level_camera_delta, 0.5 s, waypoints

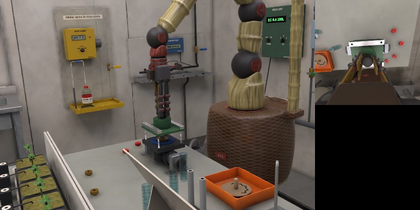R -1 302 1202, 0 100 0, -43 0 90, 32. Camera 513, -1 23 97, 100 5 0

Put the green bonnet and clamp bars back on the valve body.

R501507500501500499490
